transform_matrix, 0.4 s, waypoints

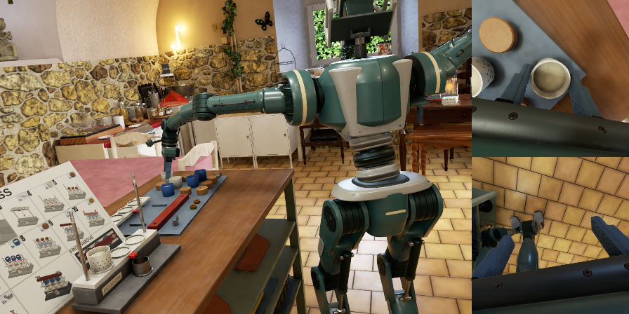R 349 -330 982, 0 0 -100, 0 -100 0, 110. L 431 701 905, -3 23 -97, 99 16 0, 54. Base. Camera -1178 551 1341, 96 -9 -25, -13 -98 -13
right matrix: 1.000 0.001 0.000 0.349 0.001 -1.000 0.000 -0.330 0.000 0.000 -1.000 0.982; gripper: 0.110
left matrix: -0.154 0.988 -0.033 0.431 0.959 0.158 0.234 0.701 0.236 0.004 -0.972 0.905; gripper: 0.054
base: 0.000 0.000 0.000

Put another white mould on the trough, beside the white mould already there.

left matrix: -0.154 0.987 -0.033 0.431 0.959 0.158 0.234 0.701 0.237 0.004 -0.972 0.911; gripper: 0.040
